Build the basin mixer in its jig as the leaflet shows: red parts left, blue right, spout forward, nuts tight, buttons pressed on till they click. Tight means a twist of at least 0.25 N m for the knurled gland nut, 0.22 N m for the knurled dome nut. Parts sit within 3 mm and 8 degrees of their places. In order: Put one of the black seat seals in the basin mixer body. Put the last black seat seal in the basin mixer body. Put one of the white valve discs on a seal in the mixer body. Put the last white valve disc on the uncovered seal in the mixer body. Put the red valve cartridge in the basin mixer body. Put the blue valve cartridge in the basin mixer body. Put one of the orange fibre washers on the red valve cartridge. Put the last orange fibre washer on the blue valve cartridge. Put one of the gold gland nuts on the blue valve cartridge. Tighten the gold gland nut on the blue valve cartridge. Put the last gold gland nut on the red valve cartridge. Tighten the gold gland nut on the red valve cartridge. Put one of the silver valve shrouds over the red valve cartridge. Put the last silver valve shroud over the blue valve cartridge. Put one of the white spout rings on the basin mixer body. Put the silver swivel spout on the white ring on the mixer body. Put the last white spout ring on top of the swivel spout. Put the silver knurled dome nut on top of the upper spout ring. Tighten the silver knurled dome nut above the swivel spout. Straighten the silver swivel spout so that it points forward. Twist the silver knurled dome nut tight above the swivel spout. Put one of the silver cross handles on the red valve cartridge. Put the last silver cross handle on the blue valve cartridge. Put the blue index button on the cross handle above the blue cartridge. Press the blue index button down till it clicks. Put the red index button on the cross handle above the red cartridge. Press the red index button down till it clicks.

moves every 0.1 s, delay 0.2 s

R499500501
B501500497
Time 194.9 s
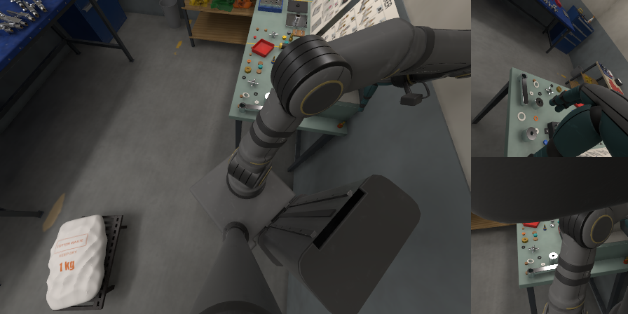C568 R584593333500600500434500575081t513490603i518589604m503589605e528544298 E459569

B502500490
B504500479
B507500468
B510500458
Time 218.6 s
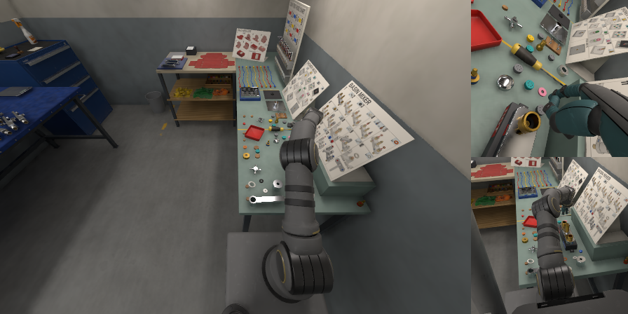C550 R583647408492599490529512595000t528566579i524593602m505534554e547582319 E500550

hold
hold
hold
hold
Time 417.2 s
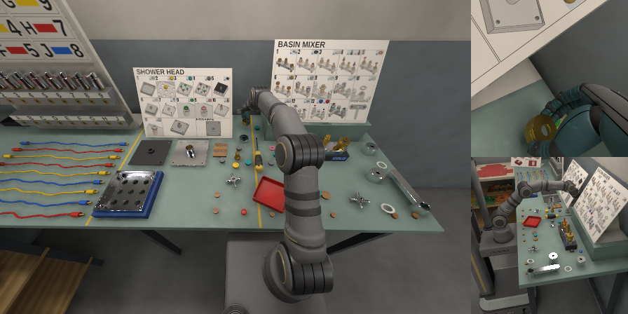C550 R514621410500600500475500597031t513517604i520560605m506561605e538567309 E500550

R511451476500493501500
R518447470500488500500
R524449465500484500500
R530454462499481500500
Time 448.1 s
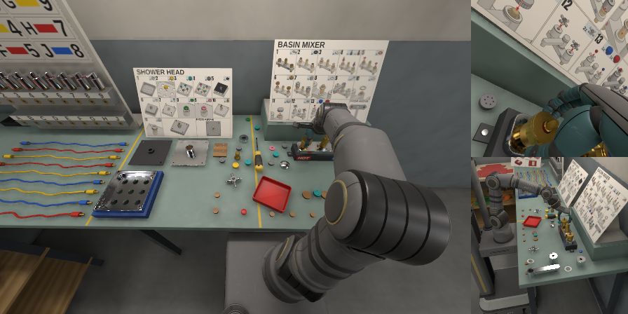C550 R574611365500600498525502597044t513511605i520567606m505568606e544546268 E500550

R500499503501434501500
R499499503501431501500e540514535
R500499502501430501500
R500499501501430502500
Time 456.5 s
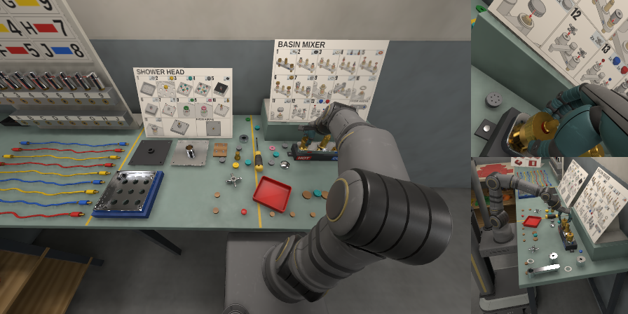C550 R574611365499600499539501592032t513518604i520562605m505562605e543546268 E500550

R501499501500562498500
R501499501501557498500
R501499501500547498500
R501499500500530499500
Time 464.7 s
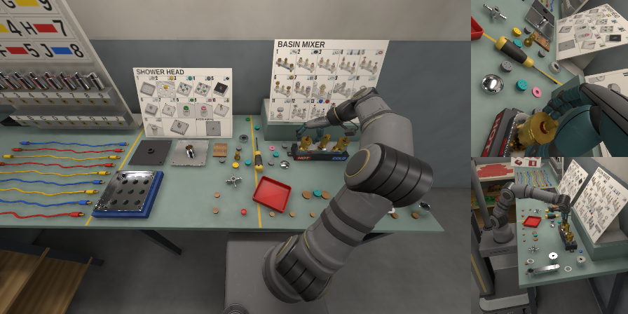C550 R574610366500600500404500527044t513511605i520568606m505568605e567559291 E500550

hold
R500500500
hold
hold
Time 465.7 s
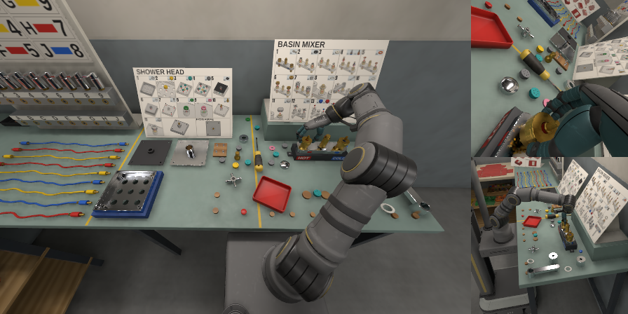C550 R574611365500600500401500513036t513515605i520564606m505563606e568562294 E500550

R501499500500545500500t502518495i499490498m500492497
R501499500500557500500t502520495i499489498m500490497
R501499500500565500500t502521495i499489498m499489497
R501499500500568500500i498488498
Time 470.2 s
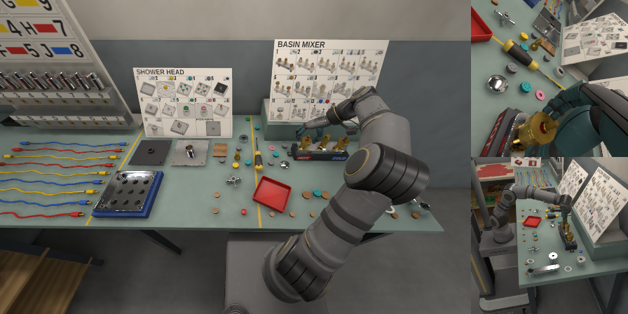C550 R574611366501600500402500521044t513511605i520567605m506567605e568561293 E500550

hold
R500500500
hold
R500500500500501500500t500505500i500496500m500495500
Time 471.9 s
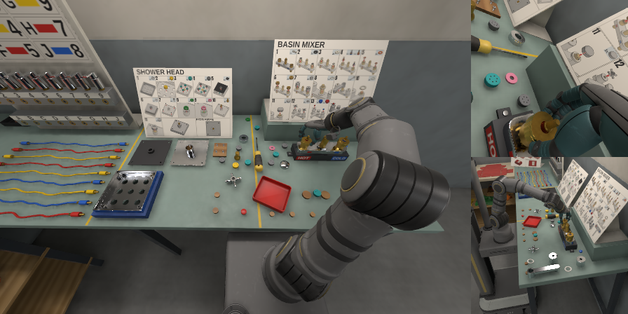C550 R574611365500600499465501594031t512517604i520562605m504560605e551548275 E500550

R500499500501557500500
R499500500500554500500
R499500501500553499500
R499500501500554499500
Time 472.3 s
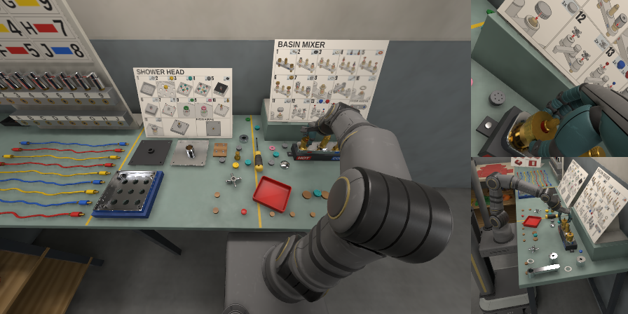C550 R574611365499600499532501595031t512518604i520562605m504561605e543546268 E500550

R500499501500558498500
R500499501500561498500
R501499502500558498500
R501499501500548498500
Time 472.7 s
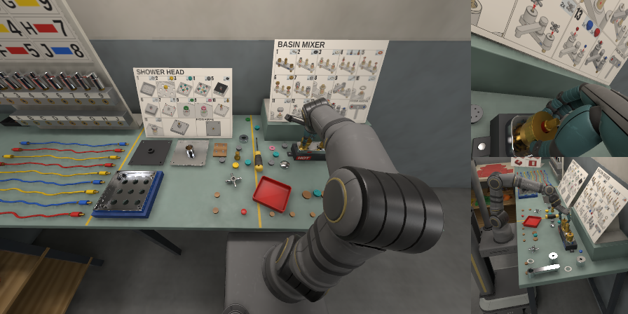C550 R574611365498600499583502556031t511518604i520562605m504561605e544547272 E500550

R501499501500531498500
R501499501500516499500t507523494
hold
R501499500
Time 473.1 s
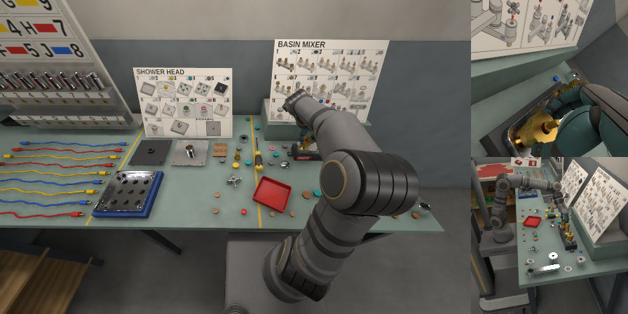C550 R574611365500600500599500517031t508518604i520561605m505561605e547549281 E500550

Rt510523493
Rt510523494m500490497
Rt505511498i499495499m500495499
Rt499500500i499500500m499500500
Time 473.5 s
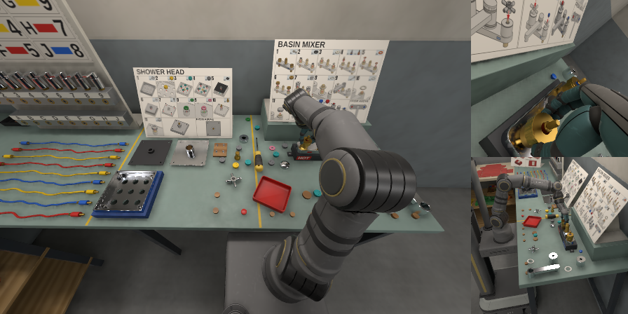C550 R574611365500600500599500516031t509517604i520561605m505561605e547549281 E500550

Rt499499500i500501500m500501500
Rt500499500i500502500m500502500
Rt500499500i500502500m500502500
Rt500498500i500503500m500503500
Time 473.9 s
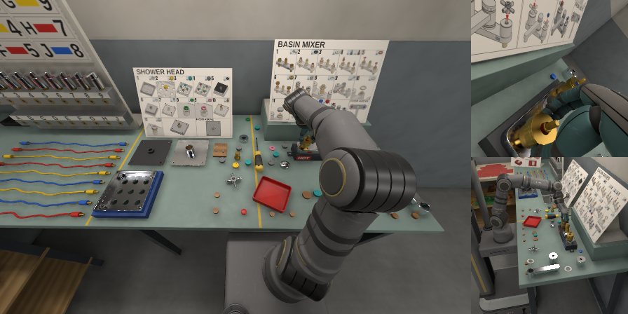C550 R574611365500600500599500515036t508515604i520563605m505563605e547549281 E500550

Rt503495500i500504500m500504500
Rt504496500
Rt504498500m501502500
hold
hold
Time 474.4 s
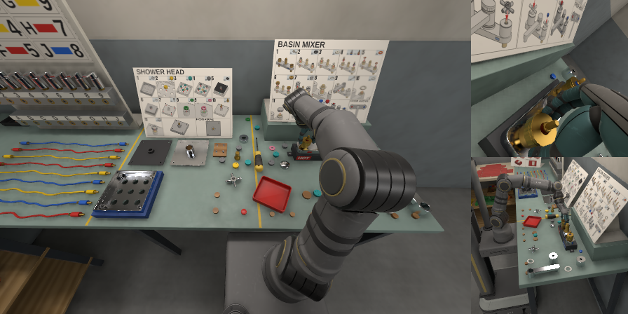C550 R574611365500600500599500515044t511510604i520567605m505567605e547549281 E500550

R501500500500498500500t501501500
R501500500500490500500
R501500500500477500500
R500500500500461500500
R500500500500447501500
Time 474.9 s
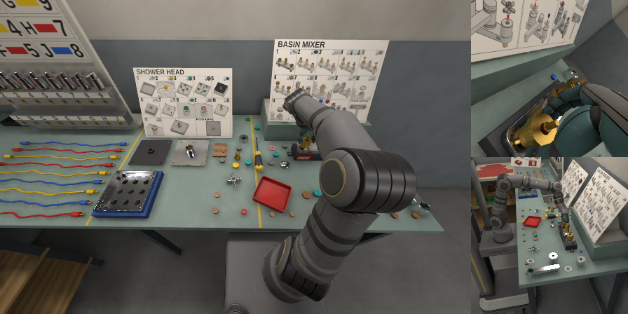C550 R574611365500600500598500521043t512511604i520567605m506567605e547549279 E500550

R500500500500441500500
R501499500500442500500
R502498501501445500500
R503498501501447500500
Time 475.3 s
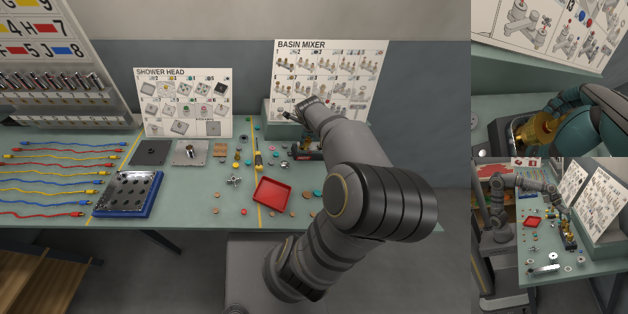C550 R573611365499600499570501571043t512511604i520567605m506567605e543546269 E500550

R503498501502447500500
R502498502502445500500
R501499502501440501500
R500499503501435501500
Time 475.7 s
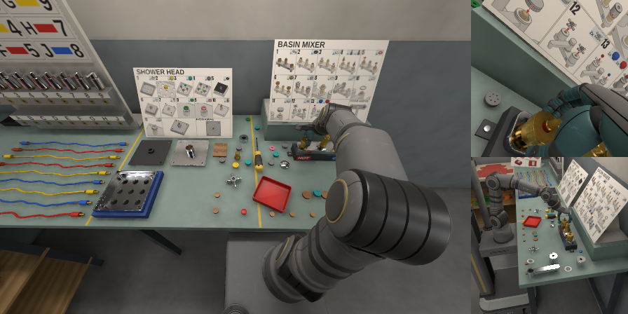C550 R574611365500600499516501599043t512511604i520567605m506567605e545547269 E500550

R500499502501431502500e541514535
R500499502501434502500
R500499501501442502500
R500500500500457501500
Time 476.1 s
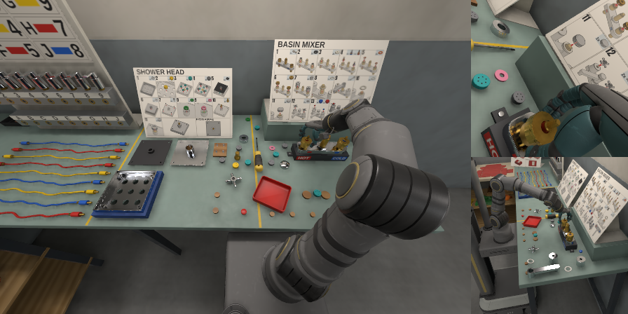C550 R574611365501600499446501584043t512511604i520567605m506567605e556550279 E500550

R501500500500475501500
hold
R500500500
hold
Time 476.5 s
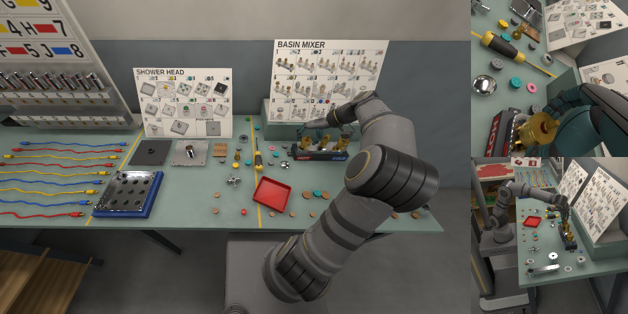C550 R574611365500600500414500551043t512511604i520567605m506567605e563555286 E500550

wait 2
R500500500500501500500t500502500i500498500m500498500
R500499500500502500500t500505500i500495500m500495500
Ri500495500m500495500
R500500500500506500500t500505500i500495500m500495500
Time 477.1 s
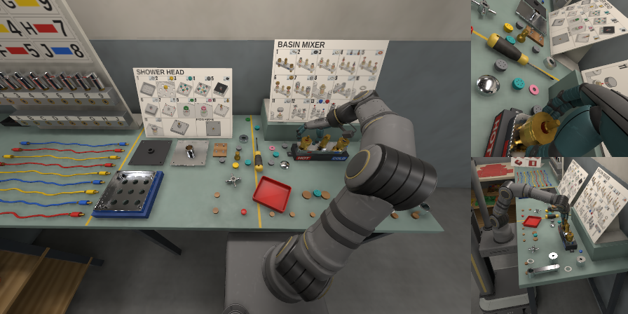C550 R574611365500600500413500550041t513512604i520566605m506566605e563555286 E500550

R501500500500521500500t500501500i500499500m500499500
R501500500500539500500t501507499i499496499m500496499
R501500500500552500500t502516496i499492498m499492497
R501500500500555500500t502523494i498488497m499488496
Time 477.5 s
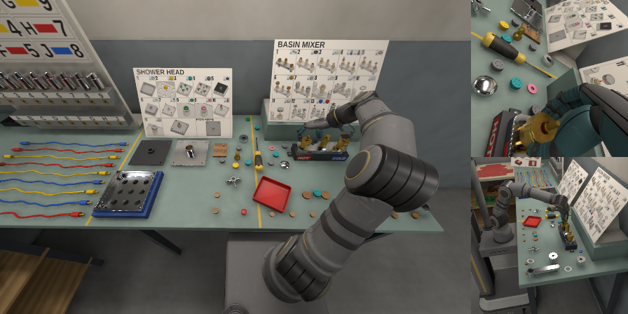C550 R574611365500600500421500561036t512515604i521563606m506563606e559552282 E500550

R500499500500541500500
Rt507522495i498487498m500489497
Rt510521495
Rt512522495
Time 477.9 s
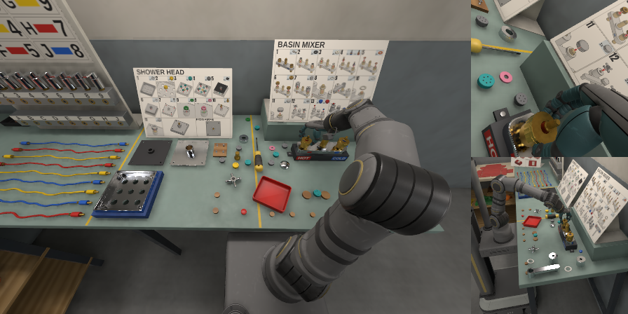C550 R574611365500600500464500593030t506518603i521561605m505561605e551548274 E500550

Rt512522494i497488497
R500499500500501500500
R500499500500509500500
R500500500500522500500t513522494
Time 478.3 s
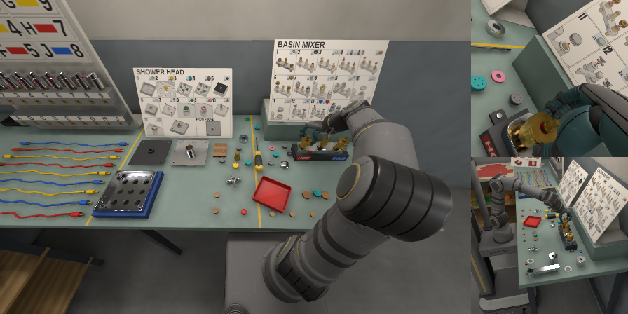C550 R574611365500600500467500594030t507518604i521561606m506561605e550548274 E500550

R500500499500535500500
R500499499500542500500t514523494
R500499500501537500500
R500499500501524500500t515523493
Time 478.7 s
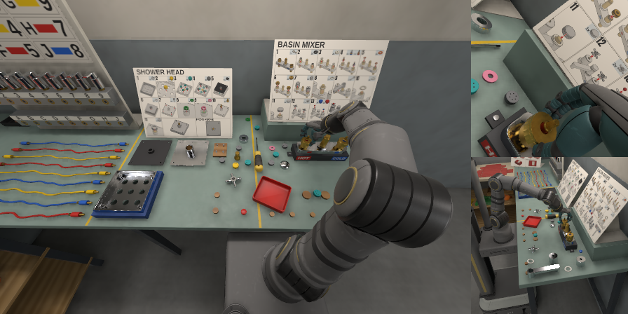C550 R574611365500600500491500600030t507518604i521561605m506561605e546547270 E500550

hold
Rt516522493i498486496
hold
hold
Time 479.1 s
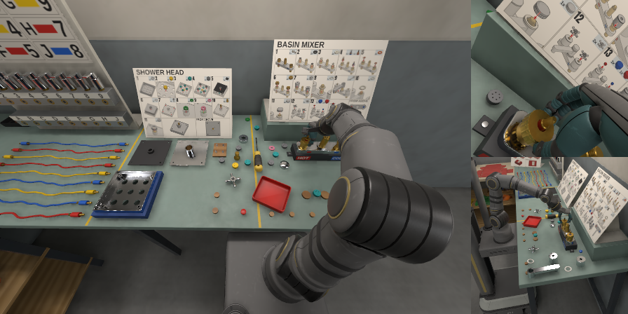C550 R575611365500600501517499598027t508520604i520562605m505558604e544546268 E500550

R495500500499518500500
R495500500499535500500
R495500501500540500500
R495499501500528500500
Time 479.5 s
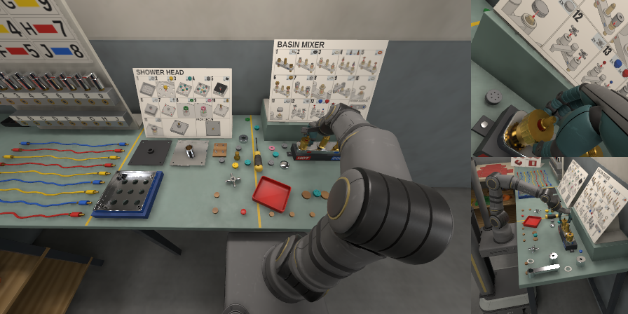C550 R575611365500600500526500597027t508520604i520562605m505557604e543546268 E500550

Rt509518495i498488498
hold
Rt509519494i499484497m500492498
hold
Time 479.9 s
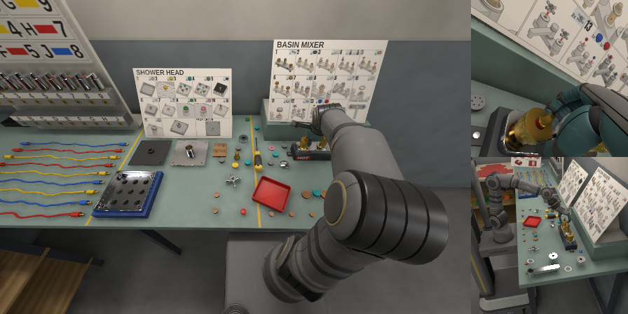C550 R575611365500600500554500584021t504524602i520561605m505554603e542546268 E500550

R493499503i498485496m500493498
Rt510511498i498490498m500498499
R493499503500499500500t508498501i499500499m500507501
Rt509488502i500506500m501513502
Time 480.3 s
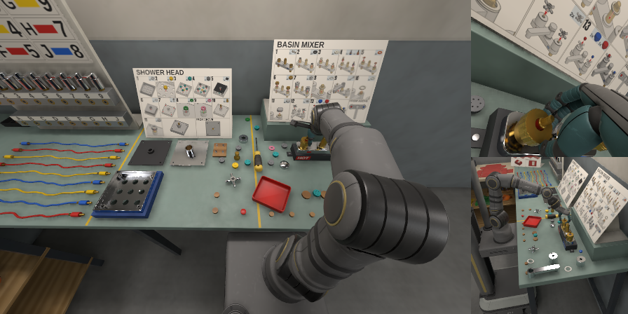C550 R575611365500600500555500584020t503524602i520560606m505553604e542546268 E500550

Rt510487502i500507500m501513502
Rt510489501i500506499m500510500
Rt507493500i500503500m500504500
Rt502499500i500501500m500501500
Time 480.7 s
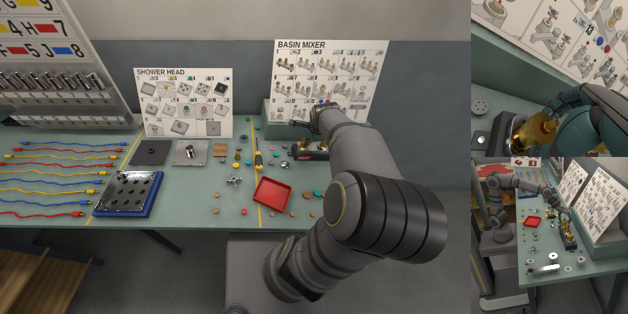C550 R574611365500600500554500584043t512511605i520567605m506567606e543546268 E500550

Rt499502500i500499500m500499500
R500500500500499500500
R500500500500496500500
R500500500500485500500
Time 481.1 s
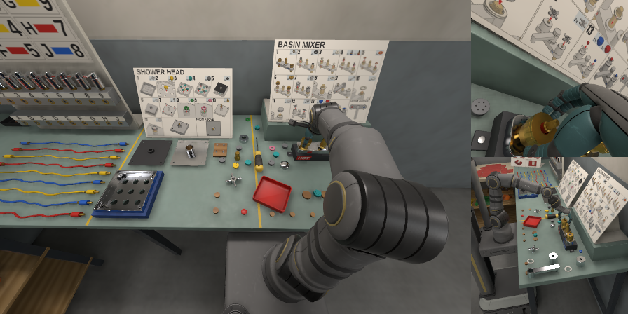C550 R574611365500600500553500585044t513511604i520567605m505568605e543546268 E500550

R501500500499472500500
R501500500500459500500
R501500501500451500500
R501499502501444500500
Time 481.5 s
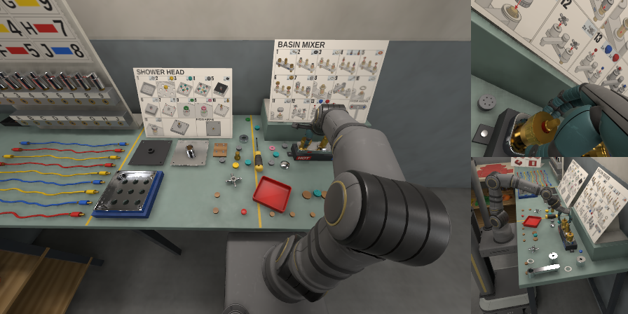C550 R574611365500600499531501595044t513511604i520567605m505568605e543546268 E500550

R501499502501437501500
R501499502501436501500
R501500502501442501500
R501500501501455501500e530513524
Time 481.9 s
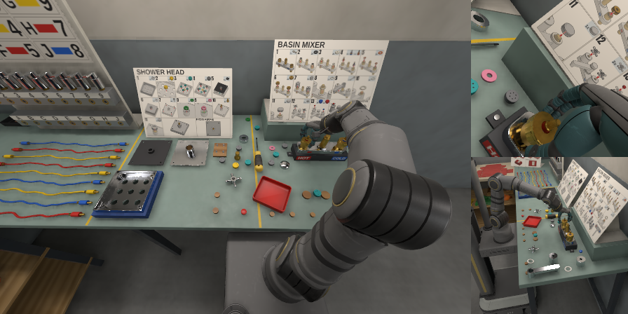C550 R574611365501600499465501594044t513511604i520567605m505568605e550548274 E500550

R500500500501473501500
hold
R500500500
hold
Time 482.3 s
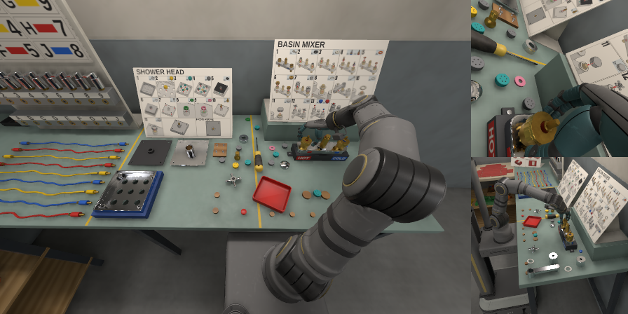C550 R574611365500600500431500572044t513511604i520567605m505568605e558551280 E500550

hold
R500500500499501500500t499502500i500498500m500498500
R500500500499502500500t499505500i500495500m500495500
R500500500500503500500t500505500m500495500
R500500500500507500500t500504500i500495500m500495500
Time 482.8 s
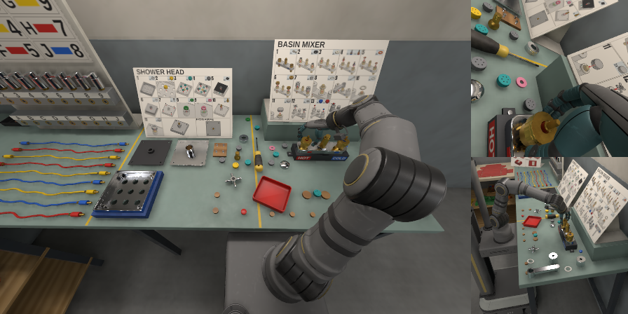C550 R574611365500600500431500572042t513512604i520566605m505567605e558551281 E500550

R500500500500524500500t500499500i500501500m500495500
R500500500500541500500t500503500i500499500m500498500
R501499500500538500500t501513498i499494499m500495498
R501499500501524500500t502521495i499489498m499490496
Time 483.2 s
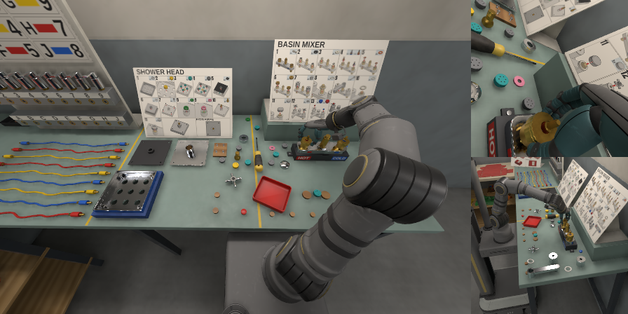C550 R574611365500600500443500582036t512514605i520564605m506562606e554549277 E500550

R501499500t503522494i499489498m499489496
Rt503518495i499490498m500491497
Rt504520495i498489498m500490497
hold
